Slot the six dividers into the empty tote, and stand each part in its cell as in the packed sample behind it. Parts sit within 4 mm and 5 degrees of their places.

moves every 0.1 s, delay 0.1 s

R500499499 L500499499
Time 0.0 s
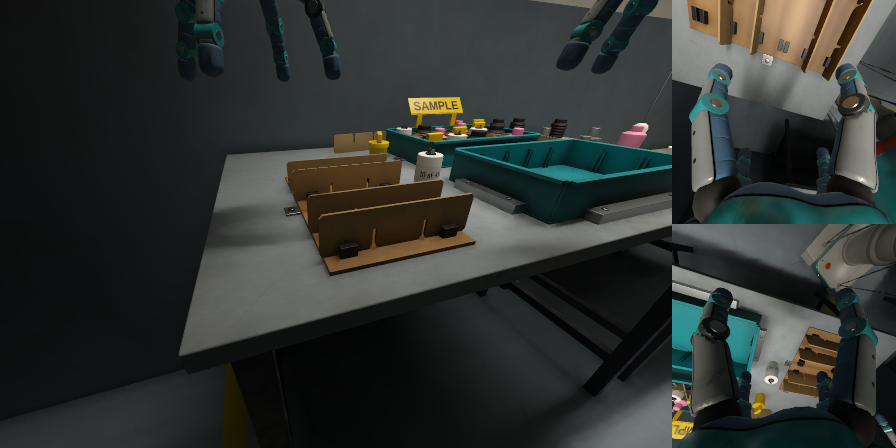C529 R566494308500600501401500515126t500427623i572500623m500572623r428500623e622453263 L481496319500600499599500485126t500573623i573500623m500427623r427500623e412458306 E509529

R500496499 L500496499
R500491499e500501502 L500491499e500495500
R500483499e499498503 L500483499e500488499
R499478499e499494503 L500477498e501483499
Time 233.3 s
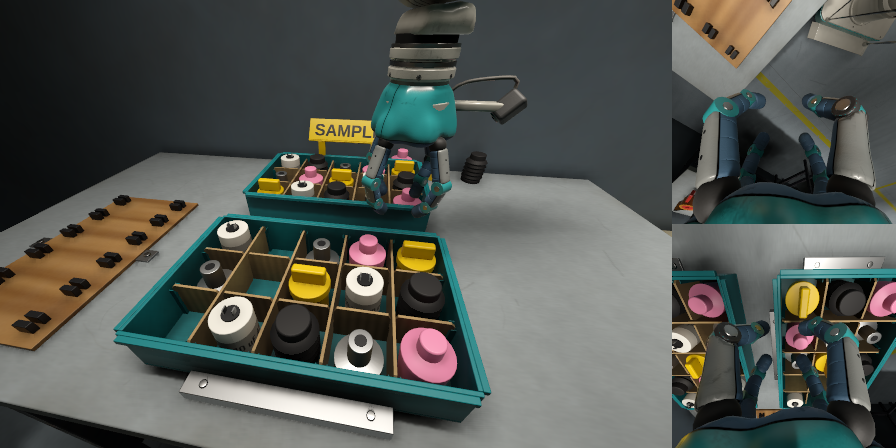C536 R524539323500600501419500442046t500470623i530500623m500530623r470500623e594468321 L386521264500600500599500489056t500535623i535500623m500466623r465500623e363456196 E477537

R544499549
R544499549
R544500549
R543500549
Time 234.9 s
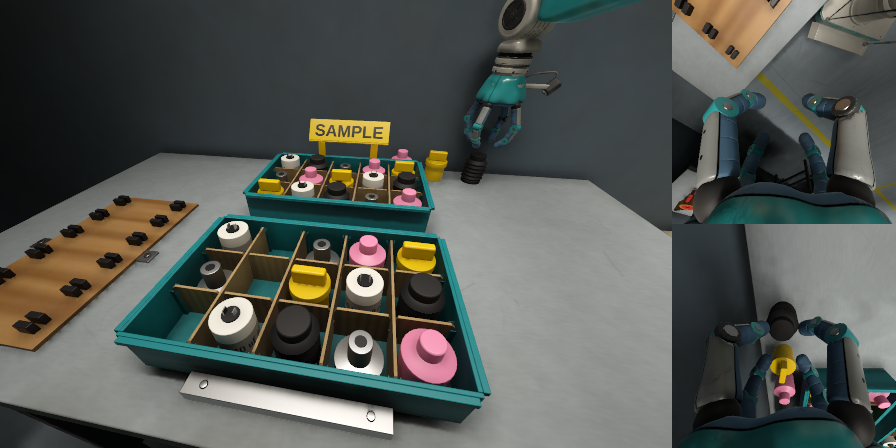C536 R583544391500600503419502441046t500470623i530500623m500530623r470500623e598475320 L386522264500600500599500489056t500535623i535500623m500466623r465500623e363456196 E477537

hold
hold
hold
hold
R500506501501501500500t500503499i496500499m500497499r504500499
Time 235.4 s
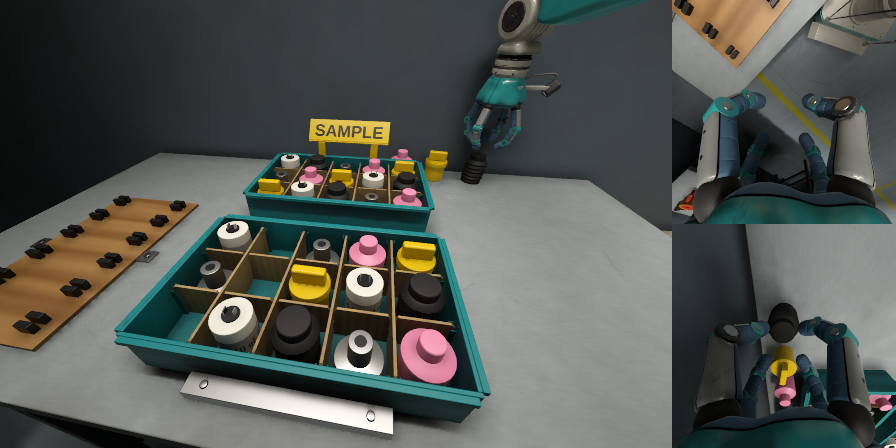C536 R583545391500600503419502441046t500470623i530500623m500530623r470500623e598475320 L386522264500600500599500489056t500535623i535500623m500466623r465500623e363456196 E477537

R500513502t500507498i490500497m500491497r509500497
R500516501t500502499i497500499m500497499r503500499
R500514500t500499501i502500501m500502501r498500501
R500509499t500497501m500504502
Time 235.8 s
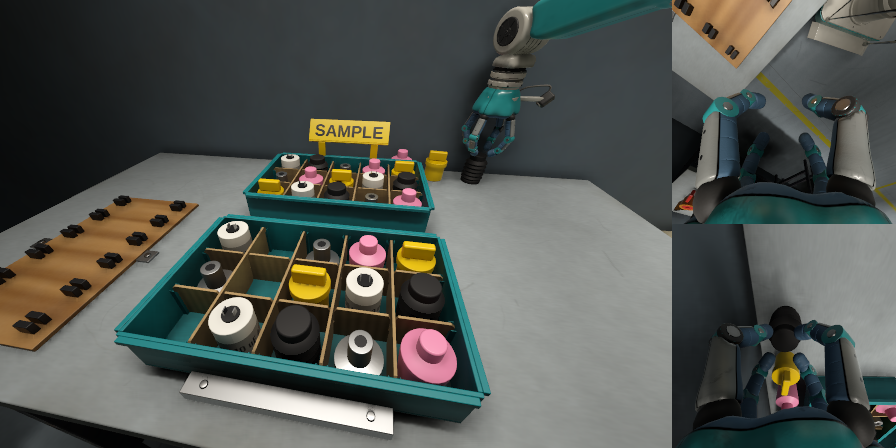C536 R583551391501600503419502442039t500474622i525500622m500526622r475500622e595479320 L386522264500600500599500489056t500535623i535500623m500466623r465500623e363456196 E477537

R500505499
R500502499
hold
hold
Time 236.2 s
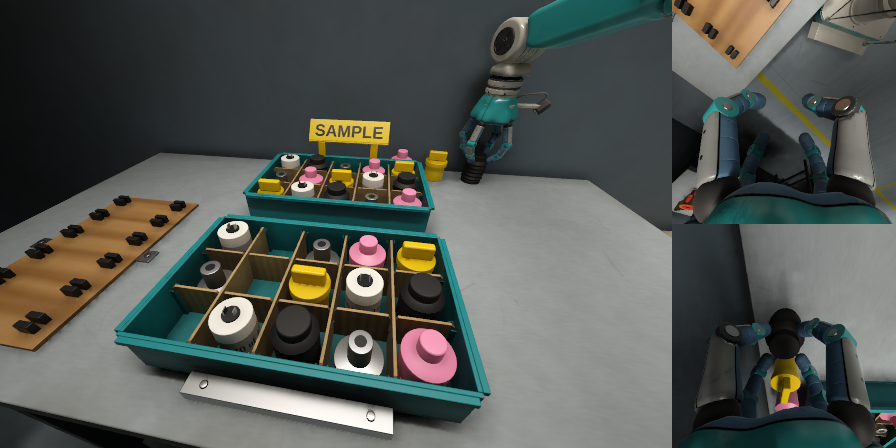C536 R583553391501600504419503442043t500472623i528500623m500528623r472500623e595481320 L386522264500600500599500489056t500535623i535500623m500466623r465500623e363456196 E477537

hold
Rt500505500i495500500m500495500r505500500
hold
Rt500505500i494500500m500495500r505500500
Rt500505500i494500500m500495500r505500500
Rt500505500i494500500m500495500r505500500
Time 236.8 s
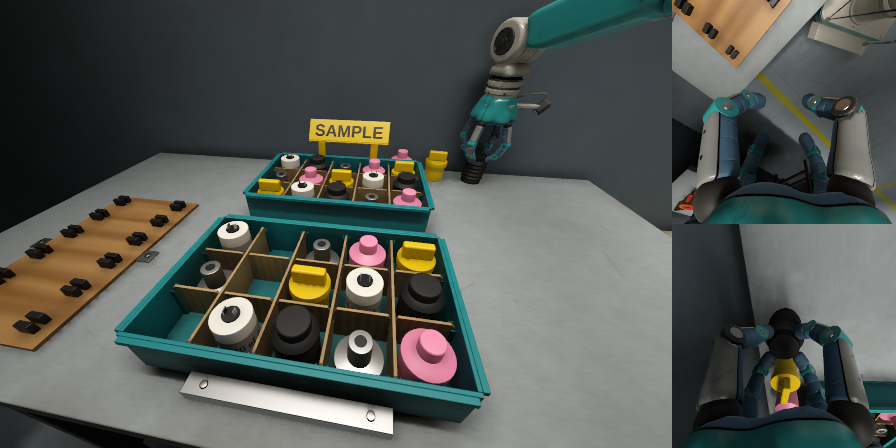C536 R583553391501600504419503442032t500478623i522500624m500523623r477500623e595481320 L386522264500600500599500489056t500535623i535500623m500466623r465500623e363456196 E477537

Rt500501500i498500500m500499500r501500500
Rt500505497i491500495m500492496r508500496
Rt500510495i484500492m500484493r516500493
Rt500514493i479500489m500480490r521500490
Ri480500490r520500490
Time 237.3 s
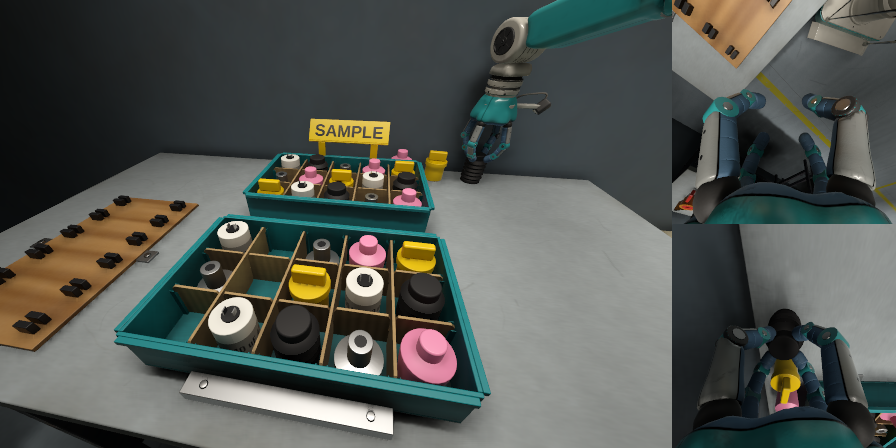C536 R583553391501600504419503442029t500479623i521500623m500521623r479500623e595481320 L386522264500600500599500489056t500535623i535500623m500466623r465500623e363456196 E477537

R501493500
R500483500
R497469498
R493457494
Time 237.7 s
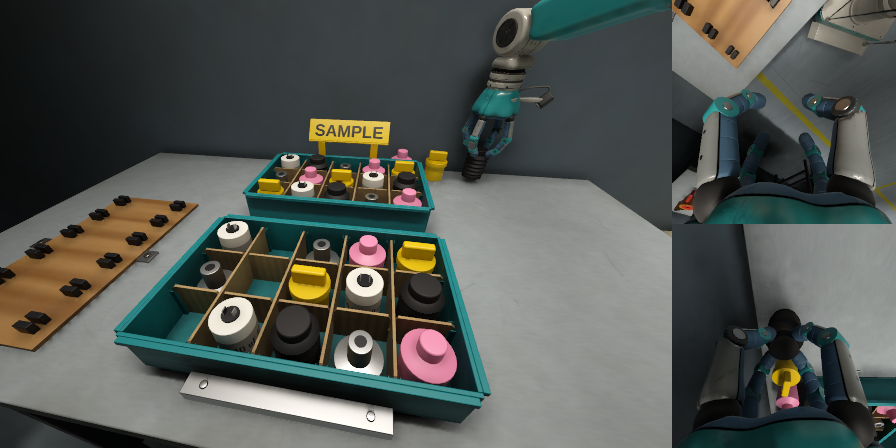C536 R583546391501600504419503442028t500479622i521500623m500521623r479500623e597477320 L386522264500600500599500489056t500535623i535500623m500466623r465500623e363456196 E477537

R481457486e516469495
R465468474
R453481466
R448490463
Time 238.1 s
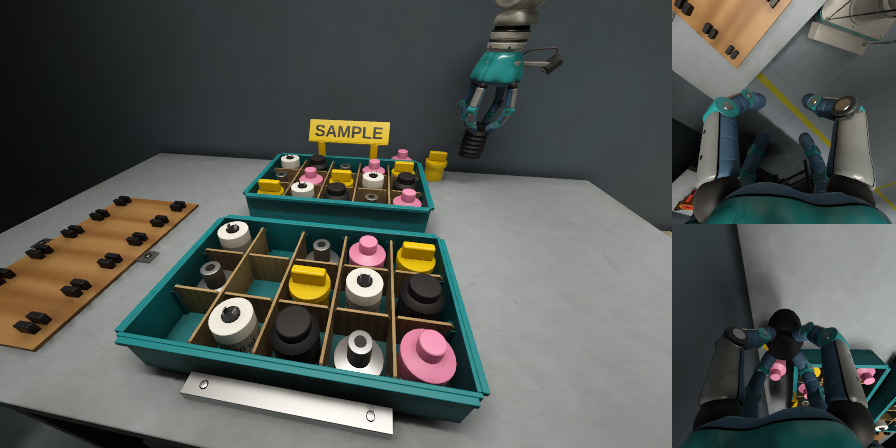C536 R569533382501600504419503442028t500479622i521500623m500521623r479500623e603466317 L386522264500600500599500489056t500535623i535500623m500466623r465500623e363456196 E477537

R447494462
R448496462
R447497462e487496506
R447497462e482496508
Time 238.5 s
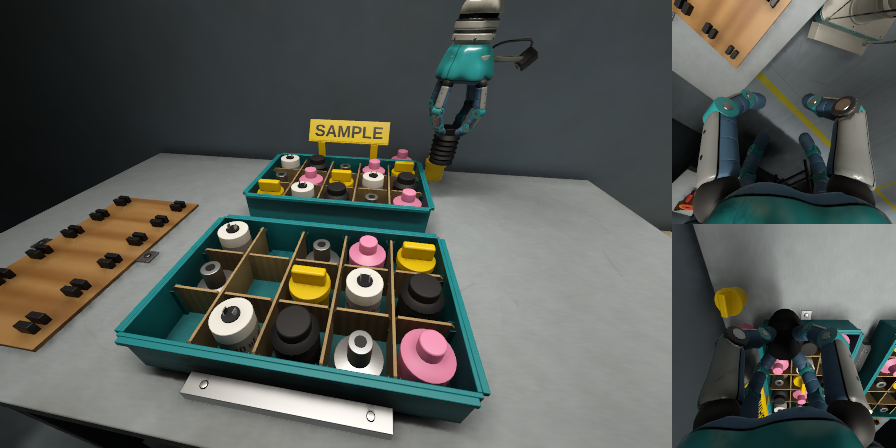C536 R547532365501600504419503442028t500479622i521500623m500521623r479500623e601464318 L386522264500600500599500489056t500535623i535500623m500466623r465500623e363456196 E477537

R447497462e479500509
R448497462e474500510
R448498462
R448497462
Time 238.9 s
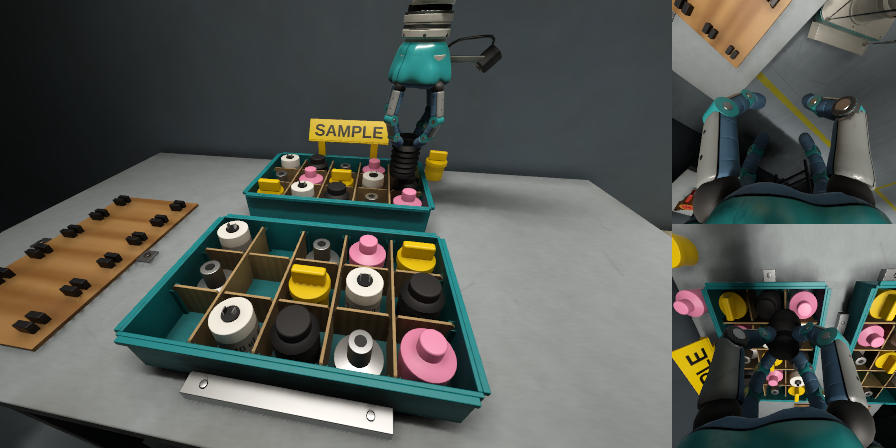C536 R524531349501600503419503442028t500479622i521500623m500521623r479500623e590464323 L386521264500600500599500489056t500535623i535500623m500466623r465500623e363456196 E477537

R448497463
R448497463
R448498462
R448499462e451502503
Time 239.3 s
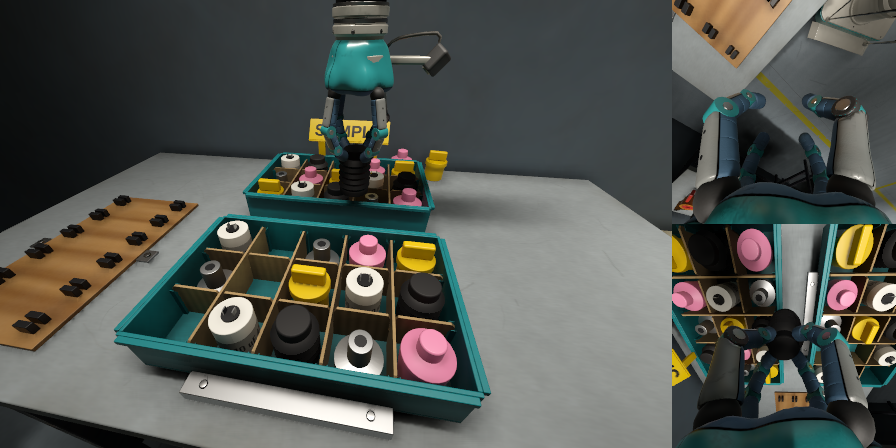C536 R504531335501600503419503442028t500479622i521500623m500521623r479500623e577465325 L386521264500600500599500489056t500535623i535500623m500466623r465500623e363456196 E477537

R453500465e453502500
R459501470e460502497
R468504476
R476505483500499501500
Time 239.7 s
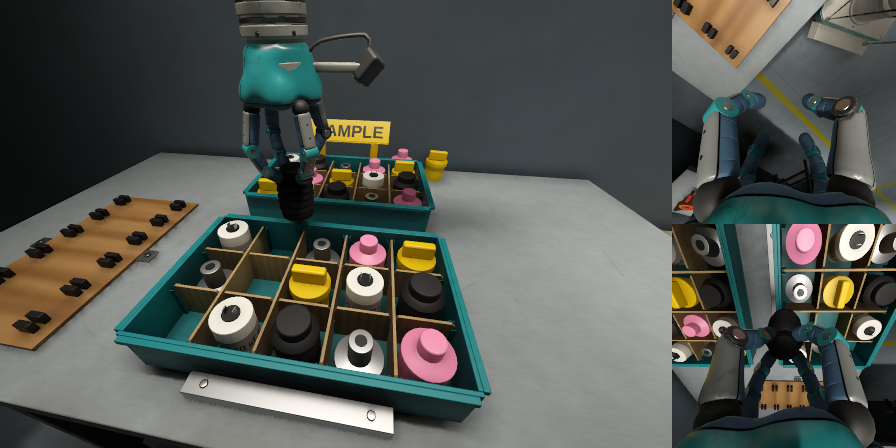C536 R483532320501600503419503442028t500479622i521500623m500521623r479500623e554466325 L386521264500600500599500489056t500535623i535500623m500466623r465500623e363456196 E477537

R486506489
R494504494
R499502498
hold
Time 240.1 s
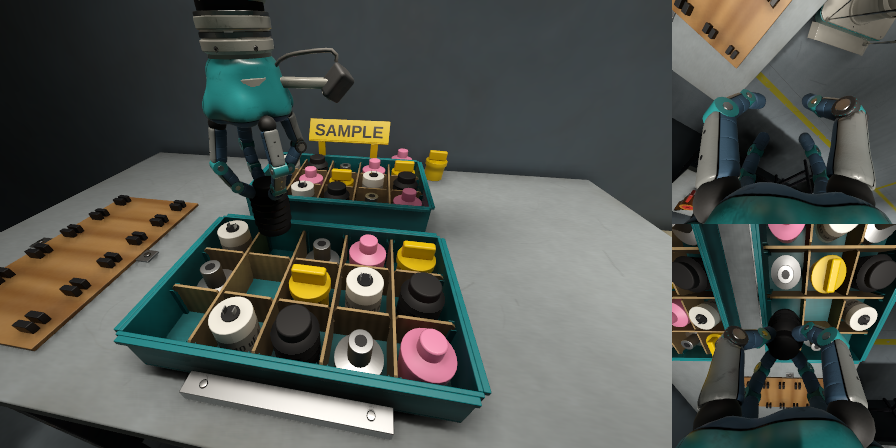C536 R479534317500600503419502441028t500479622i521500623m500521623r479500623e550468324 L386521264500600500599500489056t500535623i535500623m500466623r465500623e363456196 E477537

hold
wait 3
R501511499
R501524499
R501532499
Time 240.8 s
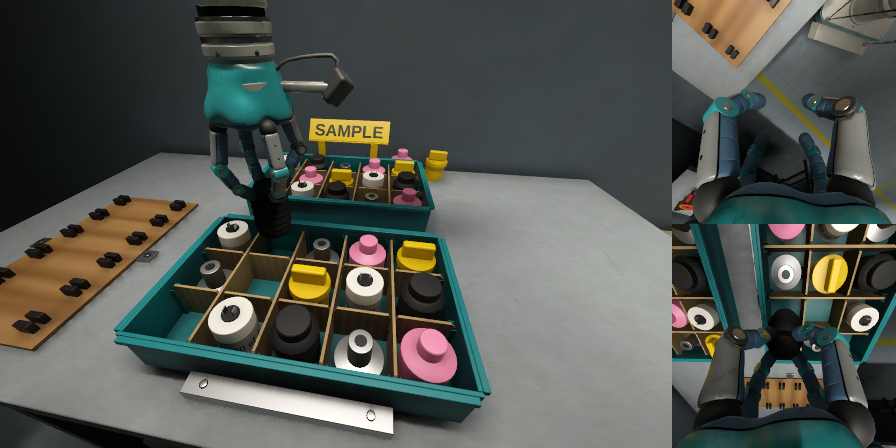C536 R479538317500600503419502441028t500479622i521500623m500521623r479500623e549472324 L386521264500600500599500489056t500535623i535500623m500466623r465500623e363456196 E477537

R500532499
R500525499501500500500
R501515499
R501506499
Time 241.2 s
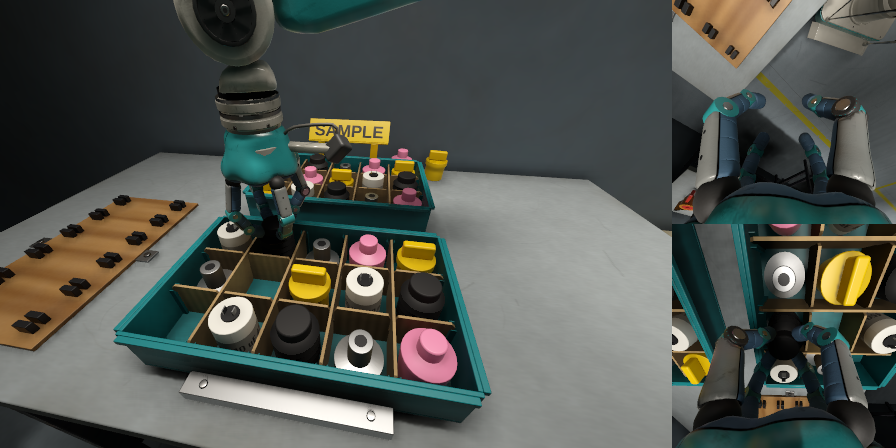C536 R479550317501600504419503441028t500479622i521500623m500521623r479500623e548478323 L386521264500600500599500489056t500535623i535500623m500466623r465500623e363456196 E477537

hold
R500498499
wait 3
R500499499t500506498i490500496m500490496r510500496
R500500499t500501500i499500500m500499500r501500500
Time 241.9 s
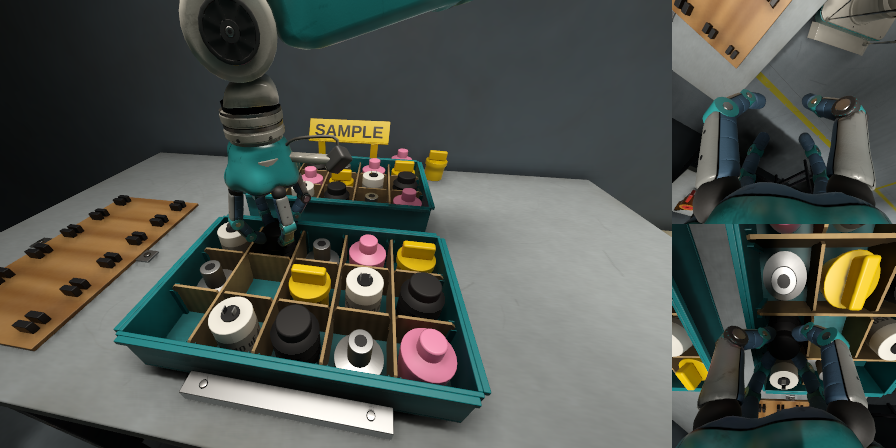C536 R479551317500600504419502441028t500479622i521500623m500521623r479500623e548479323 L386521264500600500599500489056t500535623i535500623m500466623r465500623e363456196 E477537

R500500499t500499500i501500500m500501500r499500500
R500500499t500497500i502500500m500503500r498500500
Ri502500499r498500499
hold
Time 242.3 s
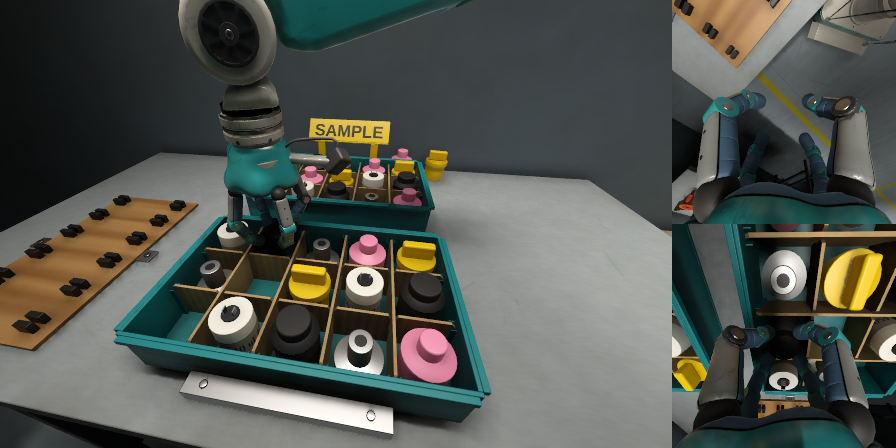C536 R479552317500600504419502441034t500477623i523500623m500524623r477500623e548479323 L386521264500600500599500489056t500535623i535500623m500466623r465500623e363456196 E477537

Ri501500500r499500500
Ri502500500m500501500r499500500
R501497500
R503486500
R509475502t500499500
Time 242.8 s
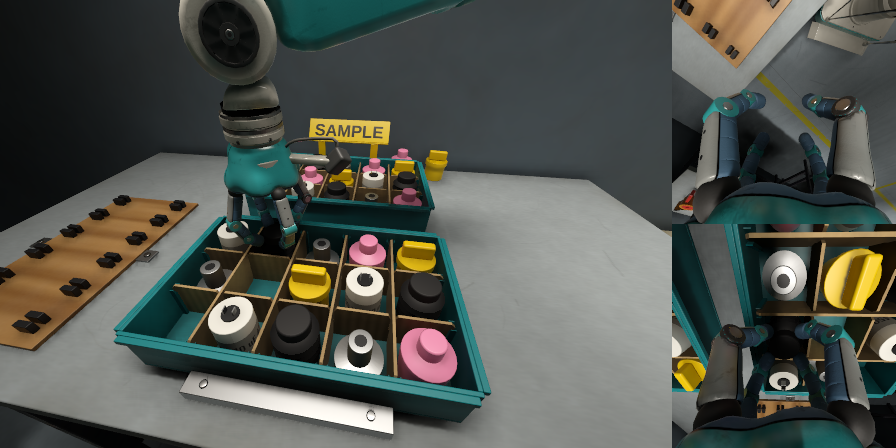C536 R480550317500600504419502441036t500476623i525500623m500525623r475500623e549478323 L386521264500600500599500489056t500535623i535500623m500466623r465500623e363456196 E477537

R526469507e526478507
R544470511499500500500e544476508
R556474514e556480505
R562479515499499500500e563483501
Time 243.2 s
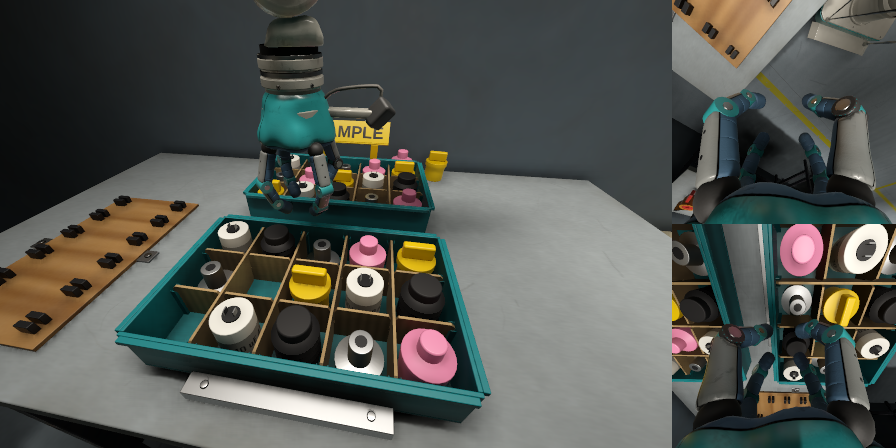C536 R496539321500600503419502441037t500475623i525500623m500525623r475500623e566470326 L386522264500600500599500489056t500535623i535500623m500466623r465500623e363456196 E477537

R563483516e564483494
R564486516499499499500
R564485517499499499500
R564486516499499500500
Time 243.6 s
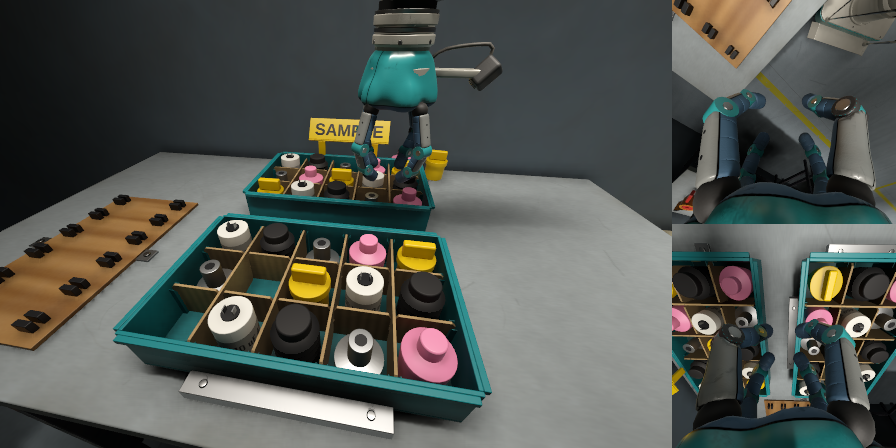C536 R523531329500600502420501440037t500475623i525500623m500525623r475500623e594462321 L386521264500600500599500489056t500535623i535500623m500466623r465500623e363456196 E477537

R564486516499499500500
R564486516
R564486516499499499500e544483467
R564487516
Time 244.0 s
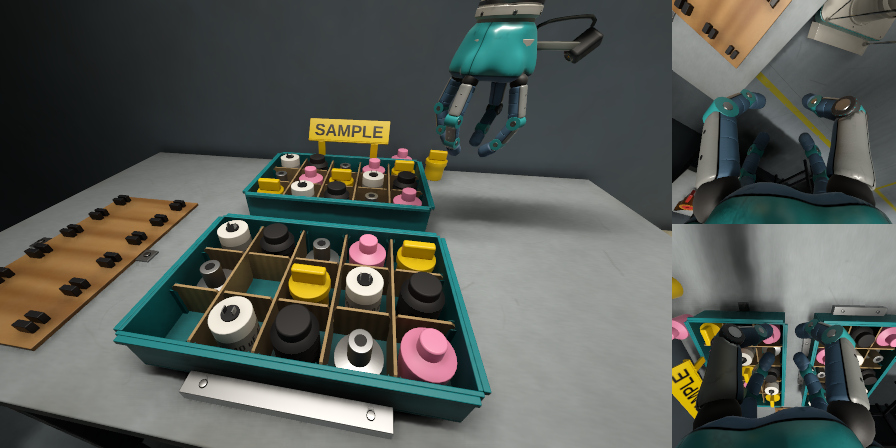C536 R551526336500600501421501439037t500475623i525500623m500525623r475500623e616456308 L386521264500600500599500489056t500535623i535500623m500466623r465500623e363456196 E477537

R564487516
R563488516499499500500
R557490515
R550493513
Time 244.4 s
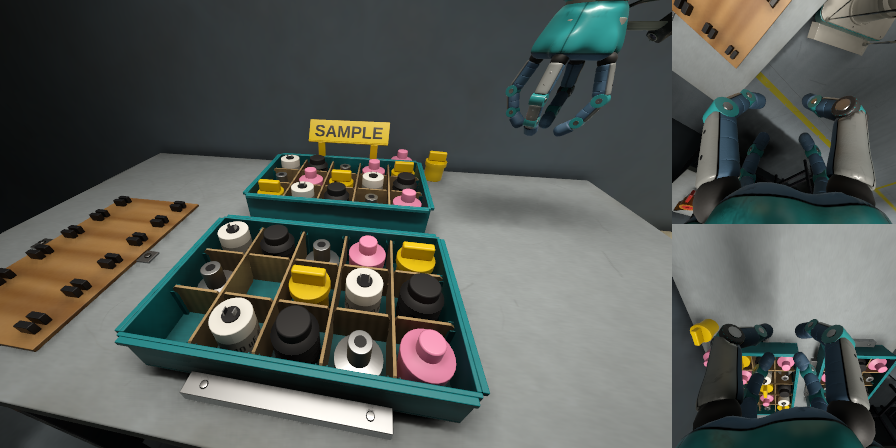C536 R577522343500600500421500438037t500475623i525500623m500525623r475500623e628451294 L386522264500600500599500489056t500535623i535500623m500466623r465500623e363456197 E477537

R539497509
R529501506
R517503504
R507503502
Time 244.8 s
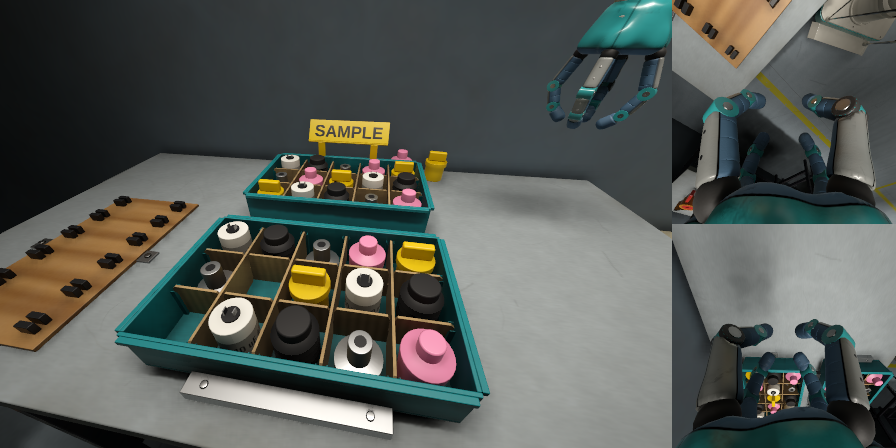C536 R591522346500600500422500438037t500475623i525500623m500525623r475500623e631450290 L386522264500600500599500489056t500535623i535500623m500466623r465500623e363456196 E477537

hold
R500500499
hold
hold
hold
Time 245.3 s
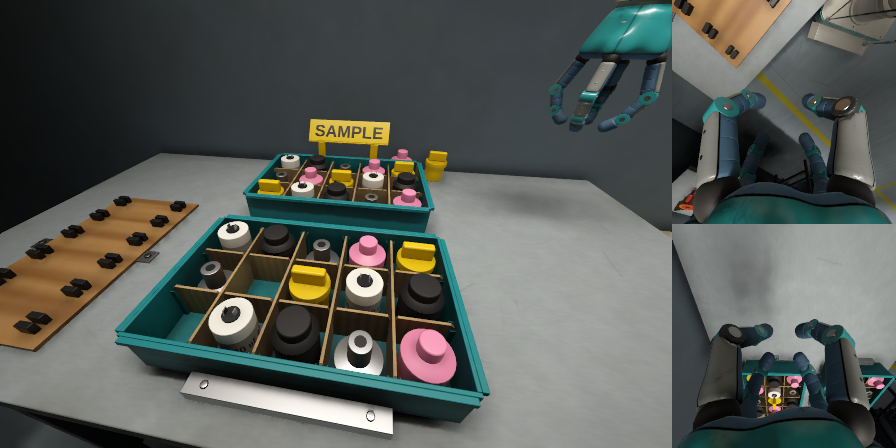C536 R591523346500600500422500438037t500475623i525500623m500525623r475500623e631451290 L386522264500600500599500489056t500535623i535500623m500466623r465500623e363456196 E477537

B500500505
B500500518
R500499500500499500500 B500500537
R499498500 L500499498 B500501552
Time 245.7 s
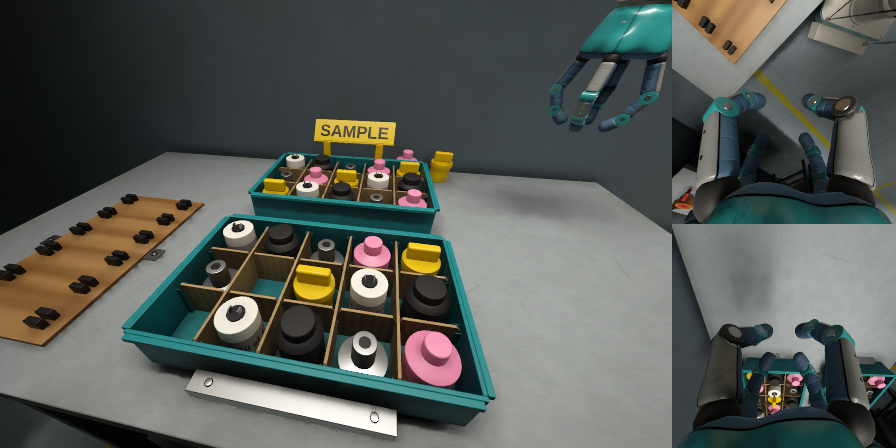C536 R591523346500600500422500438037t500475623i525500623m500525623r475500623e632451288 L386522264500600500599500489056t500535623i535500623m500466623r465500623e362456198 E477537

L499499499 B500502558
R498499501 B500503557
L500499499 B500505546
R501499499 B500507528
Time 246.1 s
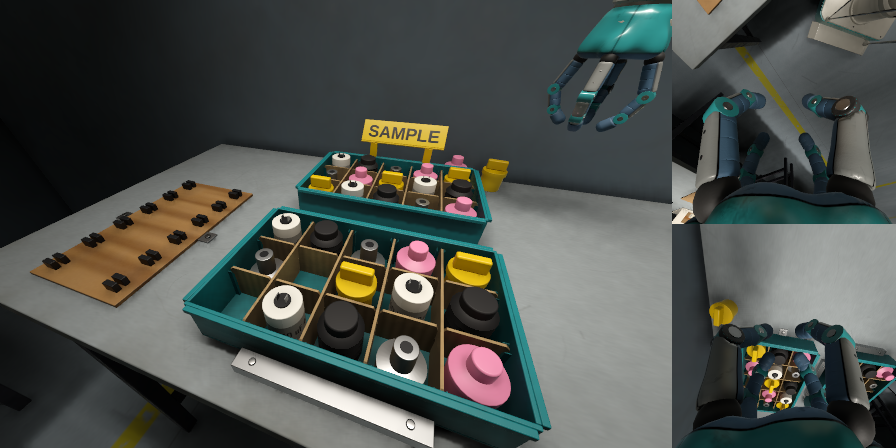C536 R590523347500600500422500437037t500475623i525500623m500525623r475500623e631451290 L385522264500600500599500489056t500535623i535500623m500466623r465500623e363456196 E477537

L500499501
R502499499 L501499501
L502498499
L501498499
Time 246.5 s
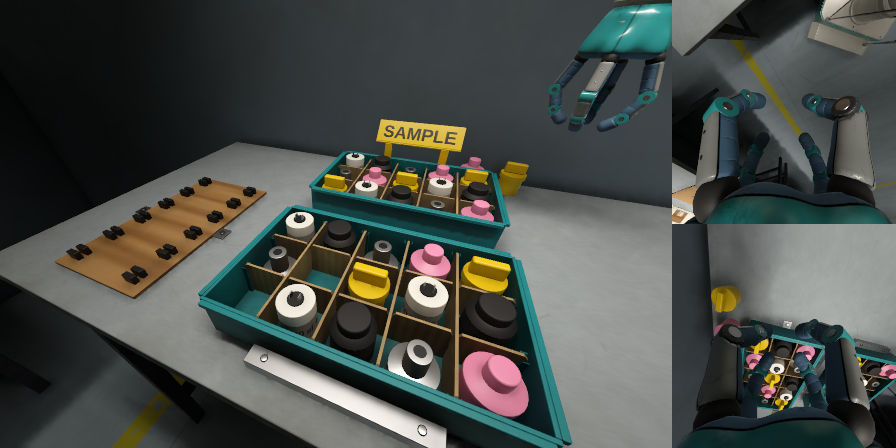C536 R591523347500600500422500437037t500475623i525500623m500525623r475500623e631451290 L386522264500600500599500489056t500535623i535500623m500466623r465500623e363456197 E477537

hold
hold
hold
hold
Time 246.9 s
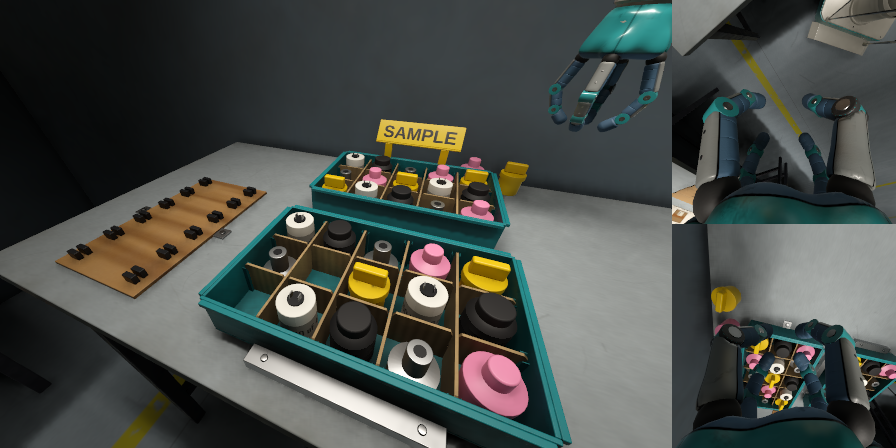C536 R591523347500600500422500437037t500475623i525500623m500525623r475500623e631451290 L386522264500600500599500489056t500535623i535500623m500466623r465500623e363456196 E477537

B500500500 E494500
E475500
E453500
E442500
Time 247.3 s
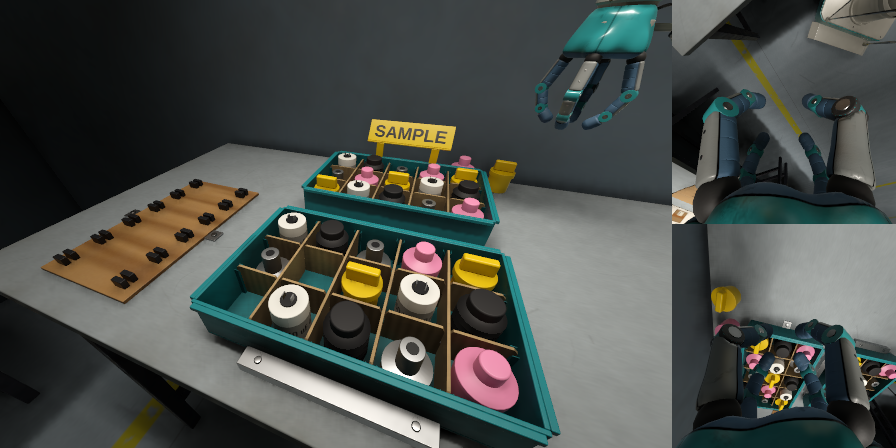C536 R581523354500600500428500431037t500475623i525500623m500525623r475500623e626451301 L383522254500600500600500498056t500535623i535500623m500466623r465500623e366456185 E472537

E453500
hold
hold
hold
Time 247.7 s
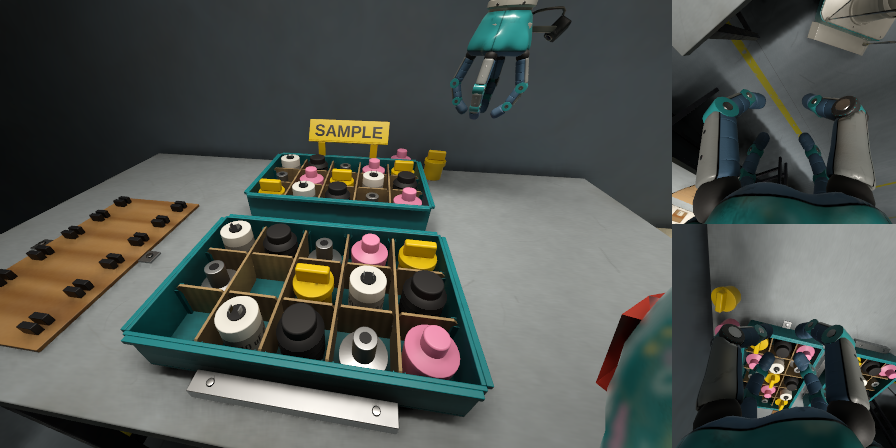C536 R560523365500600500440500420037t500475623i525500623m500525623r475500623e612451320 L380522235500600500599500514056t500535623i535500623m500466623r465500623e375456164 E463537

hold
hold
hold
R500505511500503500500
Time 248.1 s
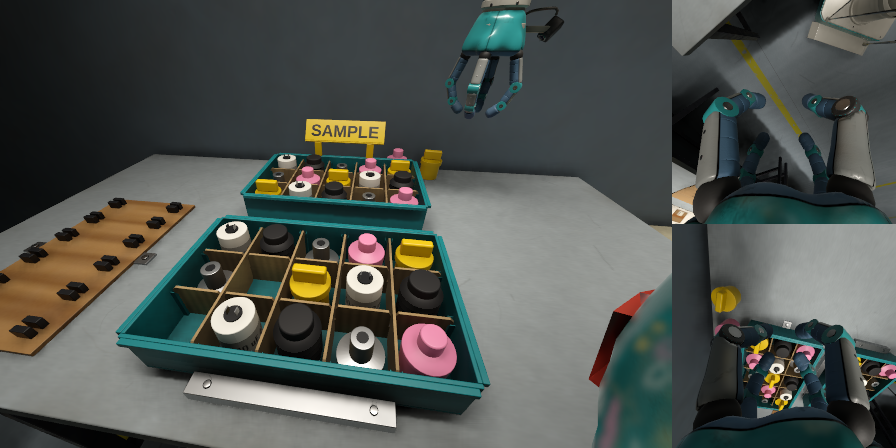C536 R559523365500600500440500420037t500475623i525500623m500525623r475500623e612451320 L380522235500600500599500514056t500535623i535500623m500466623r465500623e375456164 E463537

R500513524501506500500
R499522538501512500500
R498528547502517500500
R498529547502518500500
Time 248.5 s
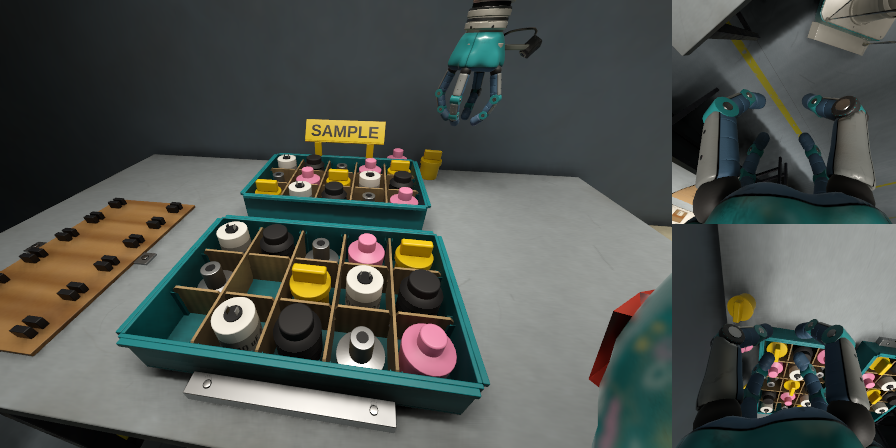C536 R558532380500600501427501431037t500475623i525500623m500525623r475500623e604457328 L380522235500600500599500514056t500535623i535500623m500466623r465500623e375456164 E463537

R499527542502517500500
R500524532502513500500
R500519522502508500500
R500512512502504500500
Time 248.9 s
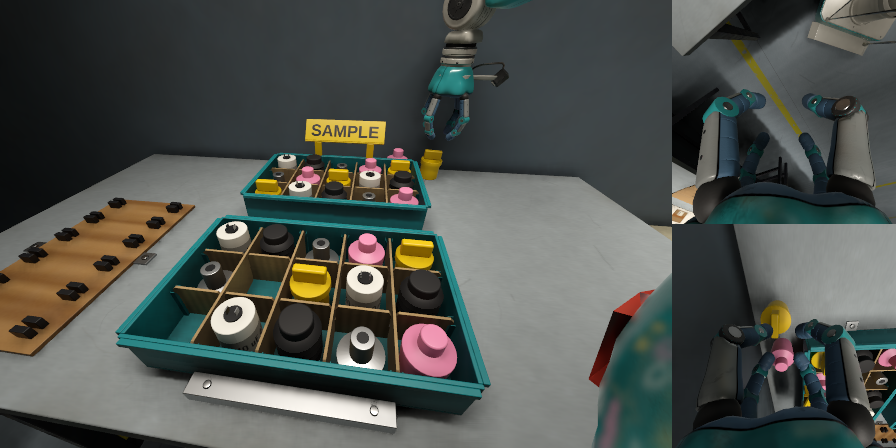C536 R558543395500600503415502447037t500475623i525500623m500525623r475500623e593467335 L380522235500600500599500514056t500535623i535500623m500466623r465500623e375456164 E463537

R500506505
hold
hold
hold
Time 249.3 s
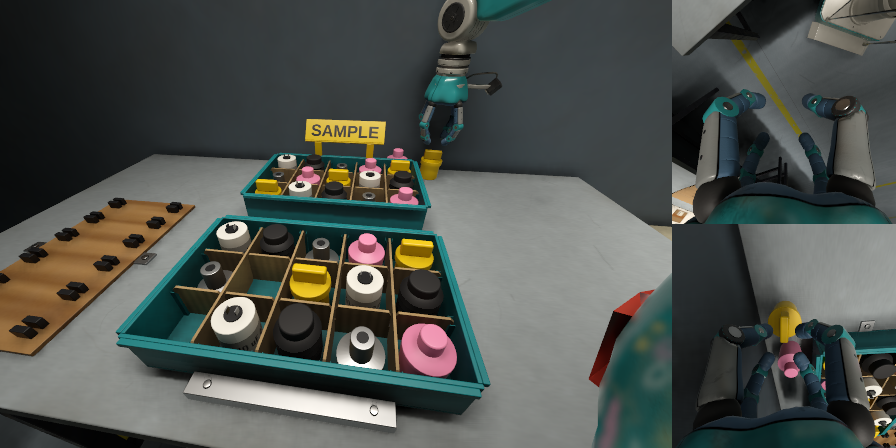C536 R558545397500600504415502448037t500475623i525500623m500525623r475500623e592468335 L380522235500600500599500514056t500535623i535500623m500466623r465500623e375456164 E463537

hold
hold
R501507500500501500500t500502499i498500499m500497499r502500499
R502516500500502500500t500506498i491500497m500490497r508500497
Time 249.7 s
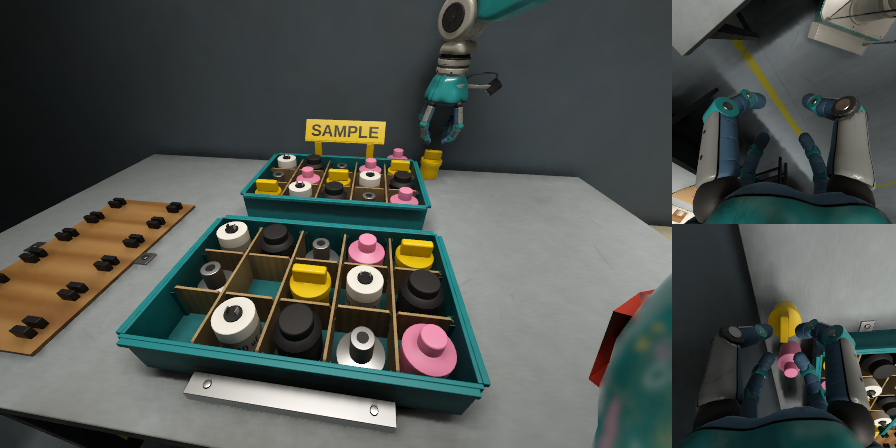C536 R558546397500600504415502448036t500475623i525500623m500525623r476500622e592469336 L380522235500600500599500514056t500535623i535500623m500466623r465500623e375456164 E463537

R502518499t500502499i497500499m500497499r502500499
R501515499t500506499i492500498m500492497r508500498
R501511499t500498502i503500502m500504502r497500502
R500506499e496501502
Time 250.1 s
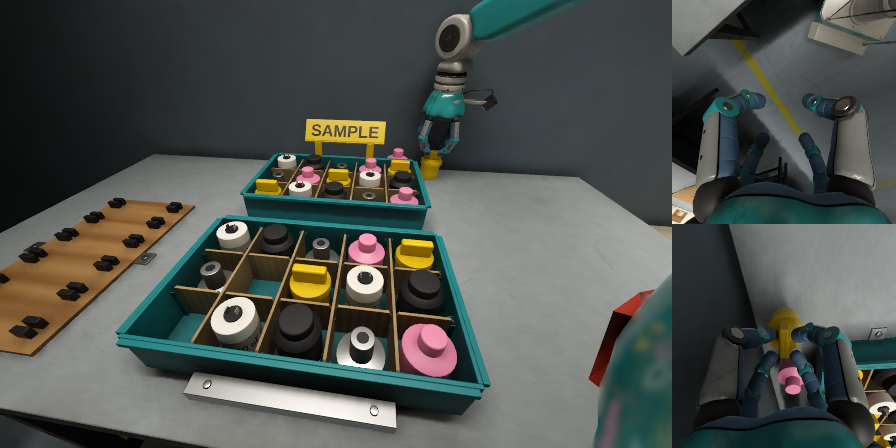C536 R558553397501600504414502449025t500480622i519500621m500518621r481500621e591473336 L380522235500600500599500514056t500535623i535500623m500466623r465500623e375456164 E463537

R500502500i505500502
hold
Rt500499500
hold
